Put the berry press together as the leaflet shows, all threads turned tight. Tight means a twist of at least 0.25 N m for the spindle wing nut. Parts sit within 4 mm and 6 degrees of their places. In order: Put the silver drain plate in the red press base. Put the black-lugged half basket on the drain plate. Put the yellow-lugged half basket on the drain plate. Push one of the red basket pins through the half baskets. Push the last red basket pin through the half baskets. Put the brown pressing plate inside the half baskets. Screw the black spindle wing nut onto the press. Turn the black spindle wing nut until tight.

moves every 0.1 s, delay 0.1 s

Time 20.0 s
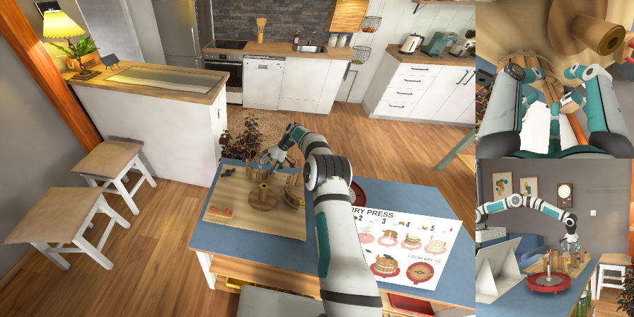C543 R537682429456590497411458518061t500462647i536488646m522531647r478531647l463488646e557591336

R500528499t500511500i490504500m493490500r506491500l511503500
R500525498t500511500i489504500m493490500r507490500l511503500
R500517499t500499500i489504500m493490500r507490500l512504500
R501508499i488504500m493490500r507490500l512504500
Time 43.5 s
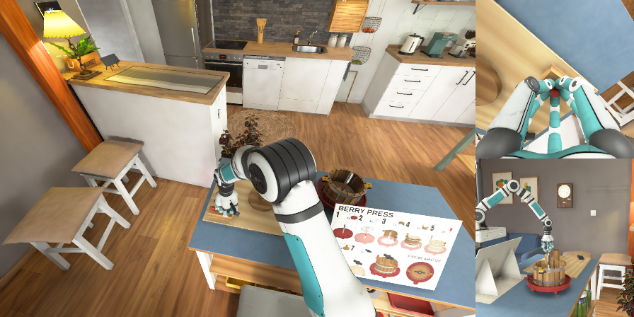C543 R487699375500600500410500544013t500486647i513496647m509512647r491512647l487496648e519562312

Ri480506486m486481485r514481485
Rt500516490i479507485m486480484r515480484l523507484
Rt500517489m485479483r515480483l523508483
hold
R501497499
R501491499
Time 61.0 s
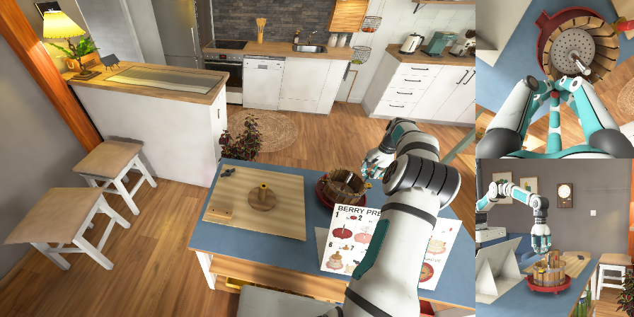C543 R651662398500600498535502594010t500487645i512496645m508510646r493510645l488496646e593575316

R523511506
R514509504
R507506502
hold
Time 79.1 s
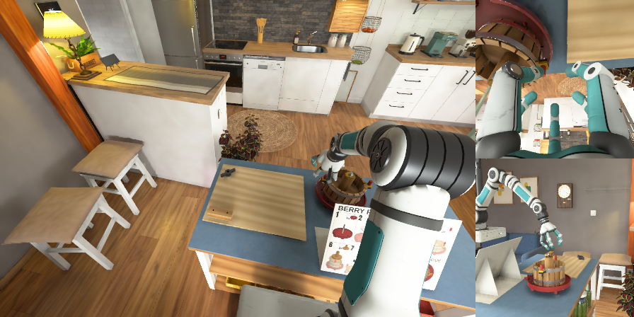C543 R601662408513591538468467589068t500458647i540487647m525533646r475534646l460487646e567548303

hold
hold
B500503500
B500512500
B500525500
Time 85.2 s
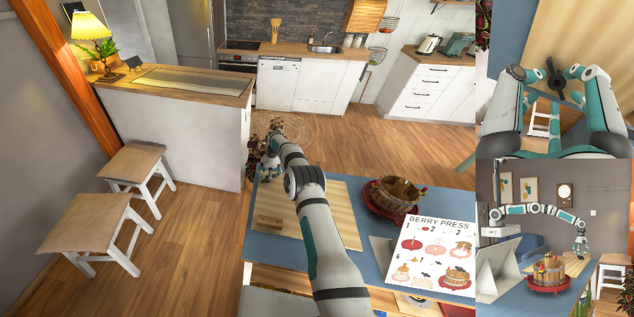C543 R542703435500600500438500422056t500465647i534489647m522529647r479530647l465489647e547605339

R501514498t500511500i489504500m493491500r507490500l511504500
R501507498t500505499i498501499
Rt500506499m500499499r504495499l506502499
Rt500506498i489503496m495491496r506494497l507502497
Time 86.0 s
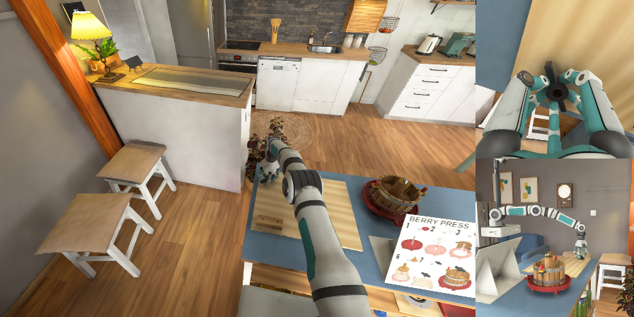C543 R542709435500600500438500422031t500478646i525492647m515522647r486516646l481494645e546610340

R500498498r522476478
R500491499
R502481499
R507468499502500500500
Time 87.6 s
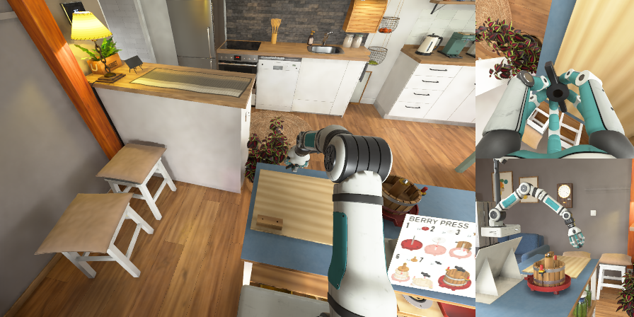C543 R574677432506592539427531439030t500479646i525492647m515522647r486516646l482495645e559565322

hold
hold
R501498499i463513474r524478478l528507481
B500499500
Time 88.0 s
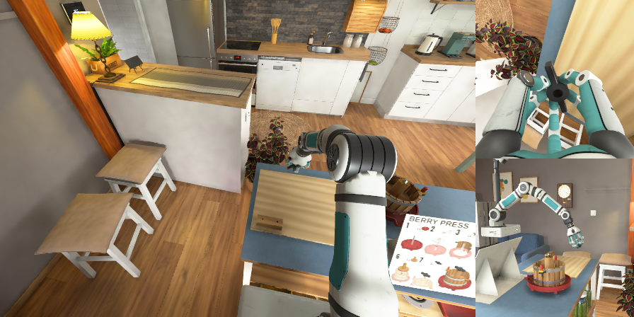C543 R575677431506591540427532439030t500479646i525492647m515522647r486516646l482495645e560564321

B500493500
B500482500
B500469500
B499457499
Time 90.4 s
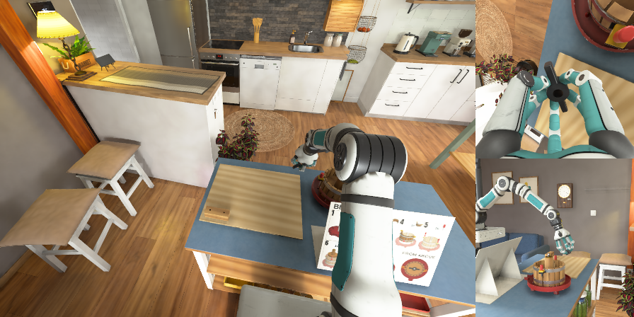C543 R584672429506592539427531439031t500479646i525492647m516522647r487517646l482495645e562563319

R544481482493502500500t500523486i462515471l525505484
R544481481491502500500
R545481481489502501500
R545481482486502502500
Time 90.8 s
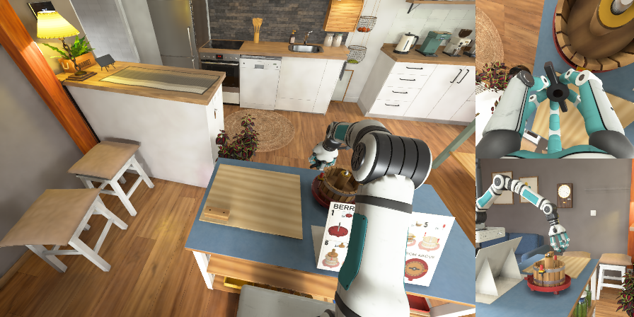C543 R603665422507596528425523438031t500479646i525492647m516522647r487517646l482495645e569561316

R545482483485502502500
R542484484485502502500
R538488485487501502500
R532494486490501502500
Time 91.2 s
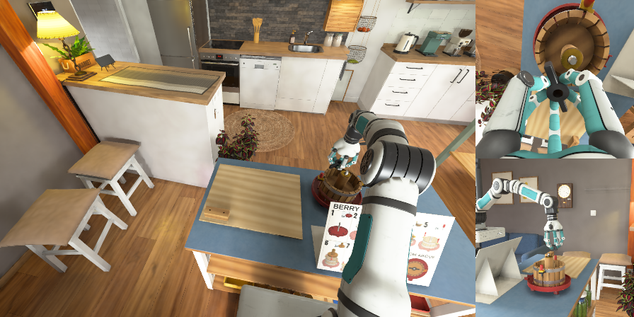C543 R621658414504600507423507437031t500479646i525492647m516522647r487517646l482495645e578568319

R525500488493501501500
R515504491495500500500
R507505494497500500500i462516471l524505485
R502503497
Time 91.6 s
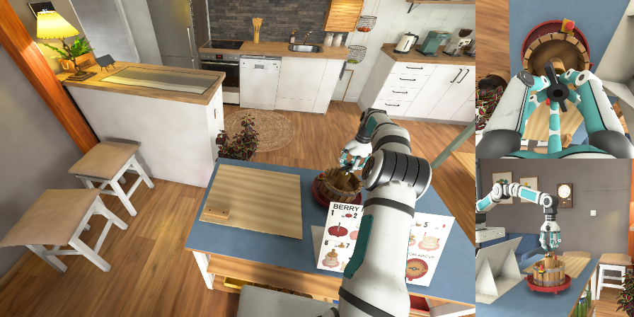C543 R630659410502600497423500437031t500479646i525492647m516522647r487517646l482495645e584577321

hold
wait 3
R499498499
R498498499
hold
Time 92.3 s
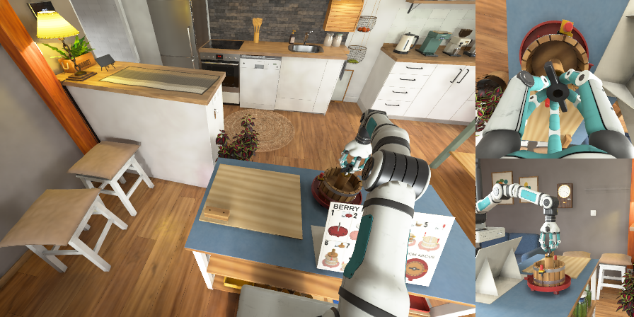C543 R631660410502600497423499437031t500479646i525492647m516522647r487517646l482495645e585577322

Rt501523486i462517470m479468475r524479480l524505486
hold
hold
R499501498
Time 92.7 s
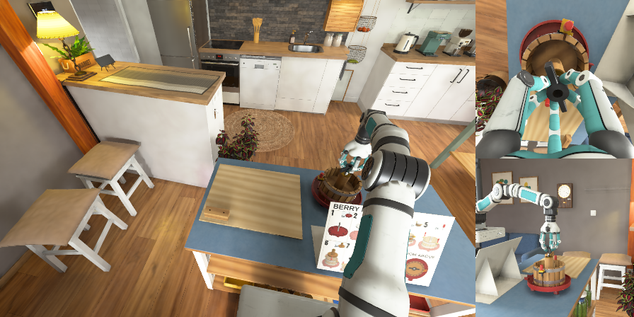C543 R630660410502600497423499437031t500479646i525492647m515522647r486517646l482494645e584577322

R499504498501501500500
R499505499
R500504499500502500500
R500502499500507500500
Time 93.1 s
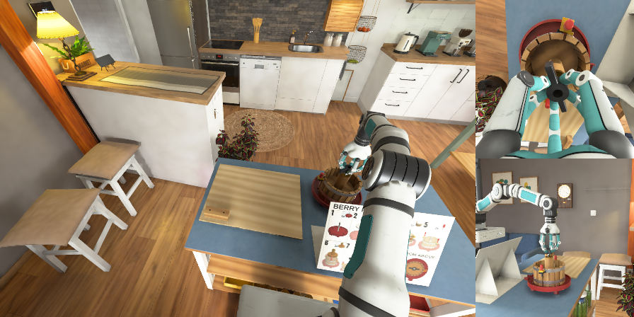C543 R630662410502600497422500438031t500479646i525493647m515522647r486517646l482494645e584577322

R500500499500514500500
R501500499500525500500
R502501499500535500500
R502501498500544500500
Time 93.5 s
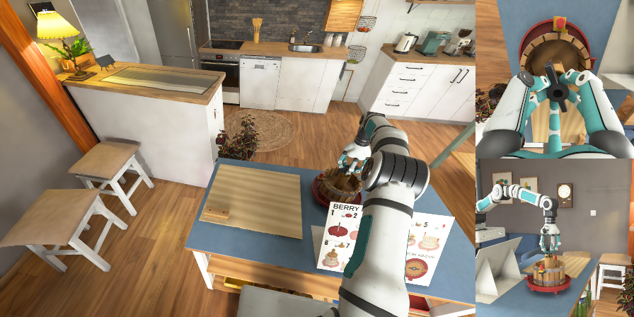C543 R630662410501600497410500456031t500479646i525492647m515522647r486517646l482494645e585578322

R502501498500550500500m480467475l523506486
R502501497500553500500
R502501497500553500500
R501501496500553500500
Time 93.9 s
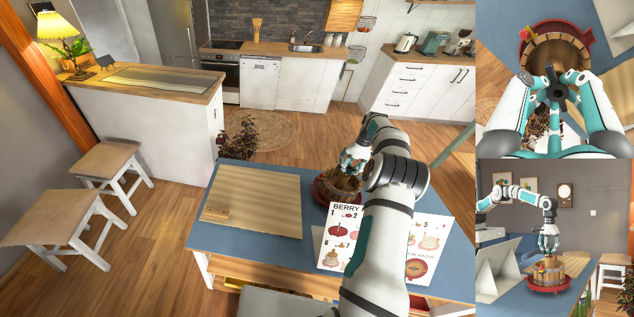C543 R631662410499600497403499526031t500479646i525492647m515522647r486517646l482495645e586579322

R501501496499553500500
R500501496499553500500
R500501496500553500500
R499501496500553500500
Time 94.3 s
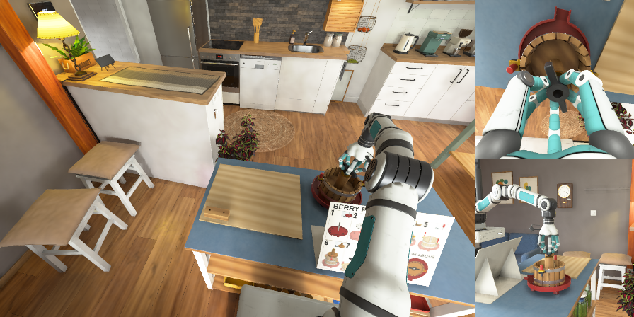C543 R632662409497600499450500587031t500479646i525492647m515522647r486517646l482495645e587578321

R499501496500553500500
R498501496500553501500t501523487i461516469
R498501496500552501500
R498501497500552500500
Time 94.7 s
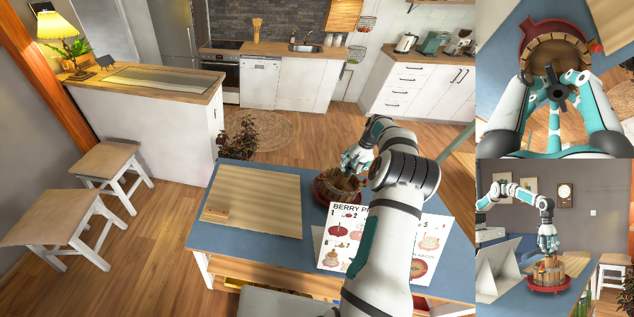C543 R632663408497600502527499596031t500479646i525492647m515522647r486517646l482495645e586575319

R497501497499553500500
R497501498500552501500t501522486l522505487
R497501498500551501500
R497501499500550500500
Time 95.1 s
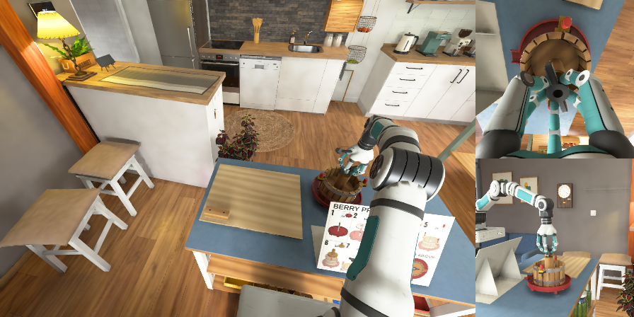C543 R631663407499600503587500549031t500479646i525492647m515522647r486517646l482495645e585572318

R497501499500550500500
R497501499500550500500
R498501500500551501500
R498501500500551501500
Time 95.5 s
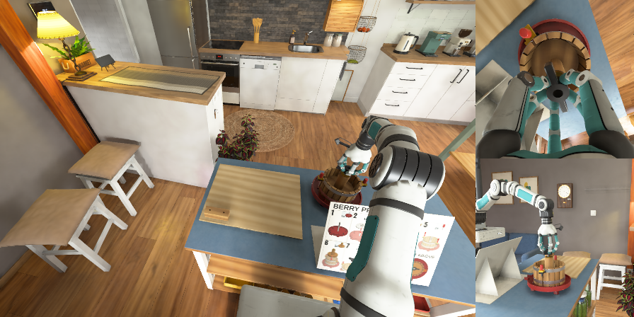C543 R630663408501600503597499476031t500479646i525492647m515522647r487517646l482495645e584571318

R498501500500550500500
R499501501500550500500
R499501501500550500500
R499501501500548500500
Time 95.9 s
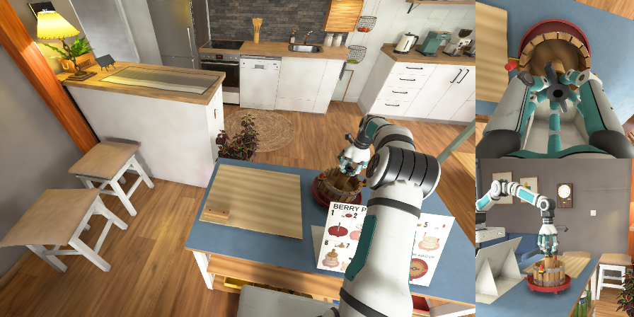C543 R629663408503600502554500416031t500479646i525492647m515522647r487517646l482495645e584572319

R500501500500544500500
R500501500500535500500t501522486i461517468m479467474r524479480l522504487
R500500500500525500500
R500500499500515500500
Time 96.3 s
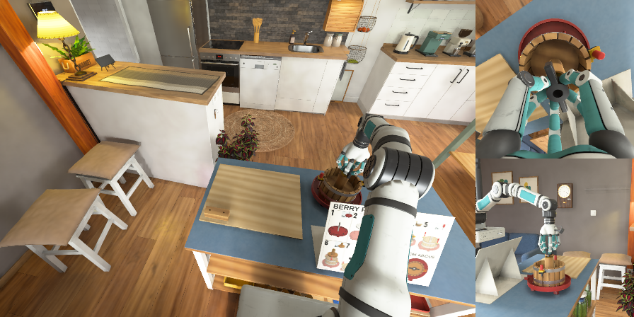C543 R629663409503600499493499400031t500479646i525492647m515522647r487517646l482495645e584575321

hold
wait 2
Rt500512494i478510487m489481490r512488492l511502495
Rt500501500i499500500m500499500r500499500l501500500
Rt500499500i501500500m500501500r500501500l499500500
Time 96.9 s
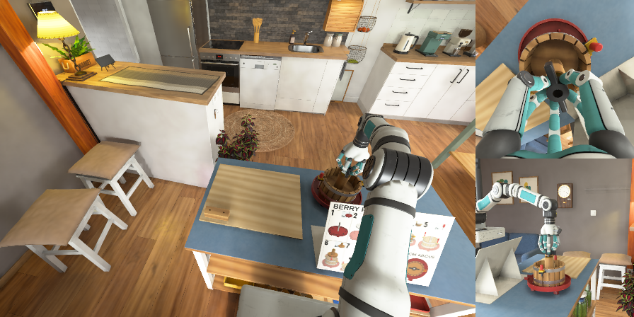C543 R630663409503600499480499402032t500478646i526492647m516523647r486517646l481495645e584575321

R500499499r500501500
R500491499t500500499m500500499
R499481499501499500500t500499499i500500499r500501499l499500499
R494476500504497499500t500496499i503499499m502503499r498504499l495498500
R488479502506494498500t500491500i506498499m505505499r495508500l489496501
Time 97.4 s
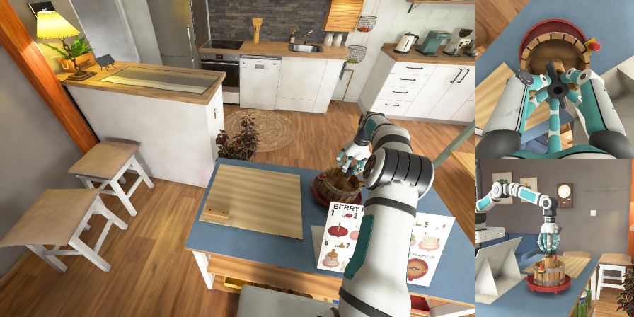C544 R629660409503600499481500402036t500476646i528491648m517525648r485519647l480494645e583574320

R484486503507492497500t500489501i509497500m506507500r493510501l487495502
R483491504507491497500t500491501i506498500m504504500l490496501
R486493504506492498500i502499500m501501500
R490495502505494499500l497499500
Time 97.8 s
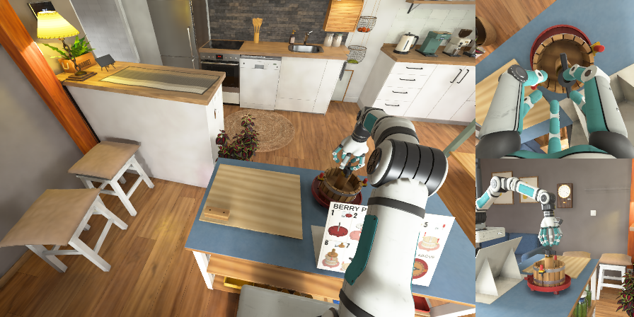C543 R623653411506599509492510401056t500465646i535489647m522530647r479528647l468490647e579564315

R495497500503497499500
hold
hold
hold
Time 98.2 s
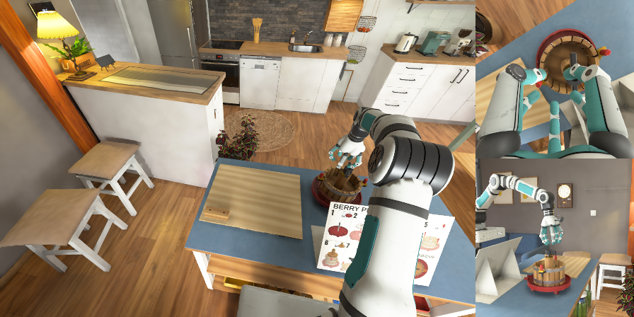C543 R621652412507599514497514401058t500463647i535489647m522530647r478530647l465489647e577561314

hold
hold
R501499499
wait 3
Rt500503501i499500501m500499501r501500500l500500501
Rt500516502i497502504m498497504r502499503l500502504
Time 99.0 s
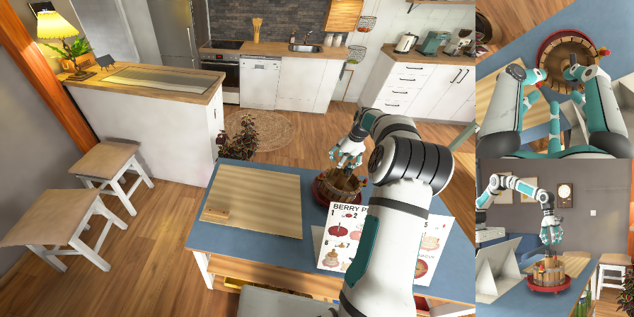C543 R621652412507599514497514401058t500463647i535489647m522530647r478530647l465489647e577561314

Rt500537498i493505507m495494507r506495506l506506507
Rt500552487i492507506m494492506r505497508l508508506
Rt500544482i492506503m493492504r508493504l509508503
Rm496495501r506495501l506505501
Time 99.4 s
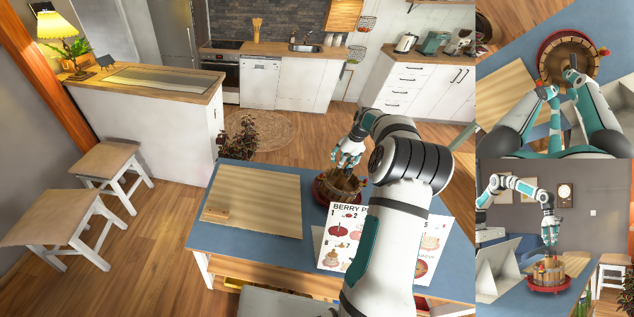C543 R621652412507599514497514401032t500508643i530494654m518525654r482528655l469495654e577561314

Ri495502500m497496500r504496500l505503500
Rt500501499i496501499m498497499r501498499l504501499
Rt500494505i489502490m493490490r505491491l512501490
Rt500488509i495499477m498496475r502494477l507498476
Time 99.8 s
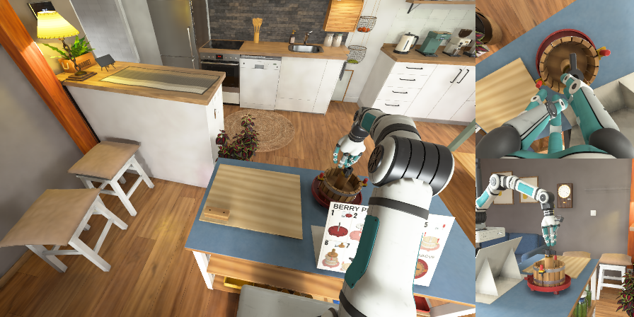C543 R621652412507599514497514401033t500523632i524496654m514520654r487522654l476499654e577561314

Rt500485510i503495461m501501461r498499461l499494462
Rt500480512i509494468m506509464r494506463l489492464
Rt500482511l490495481
Rt500489506i505498494r498505490
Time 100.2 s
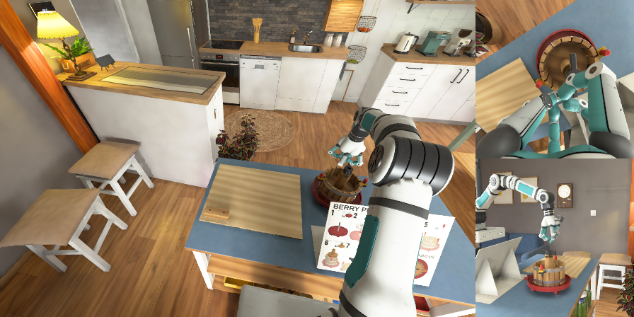C543 R621652412507599514497514401018t500506643i521493614m514518614r486518614l479493613e577561314

Ri504499497m502503497l497499497
Ri502499496
R500503499501500500500l499499498
R501509500504500498500
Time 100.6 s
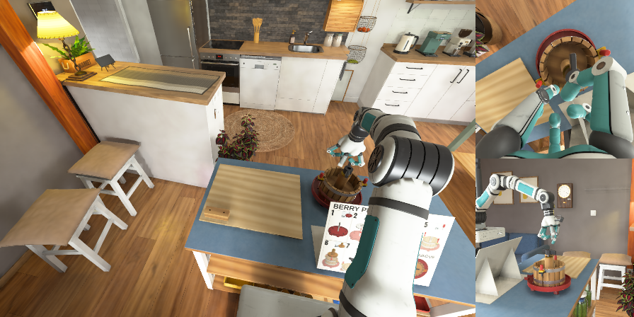C543 R621652412507599514497514401020t500500646i525492609m516522608r485521609l475492608e577561314

R502515501505500497500
R503518503505500497500
R506518507505500498500
R510514510
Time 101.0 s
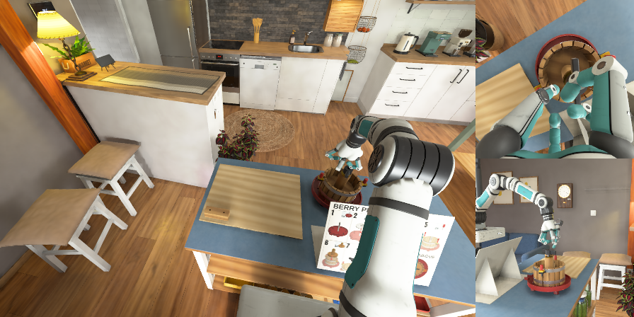C543 R622659414511597521498521402020t500500646i525491608m516522608r485521609l474492608e577561314

R518508511502500499500
R525503509
R531500501
R533499489
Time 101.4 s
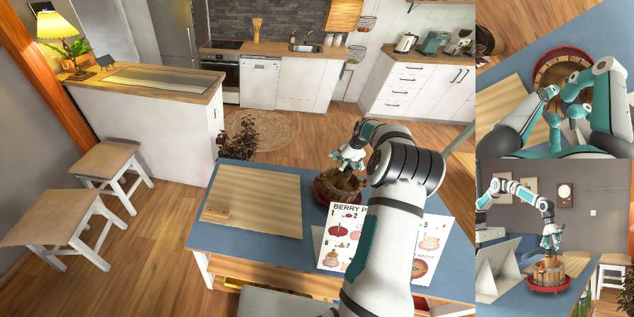C543 R631663419512597523498523403020t500500646i525491608m516522608r485521609l474492608e581567317

R529499476
R519499465
R504499461
R489499462
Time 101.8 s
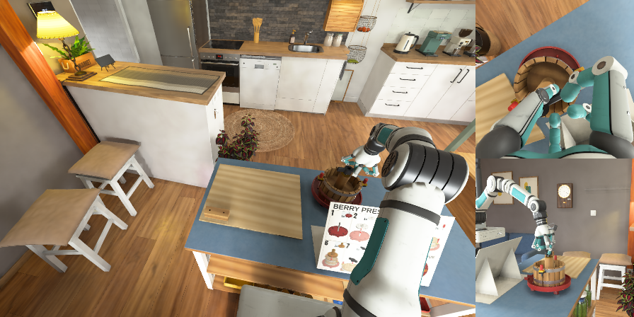C543 R641663408512597523498524403021t500499647i525491608m516522608r485521609l474491608e585565313

R476500470t500502499
R466500481
R462500497
R463499511t500502499
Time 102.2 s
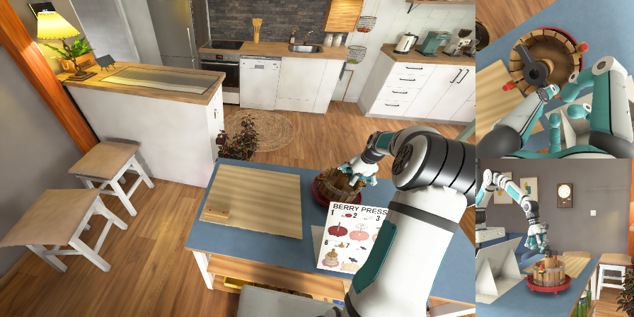C543 R630663398512596524498524403020t500500647i525491608m516522608r485521609l474491608e580554305

R472500524
R483500533
R498500536t500499501
R513500535t500498501
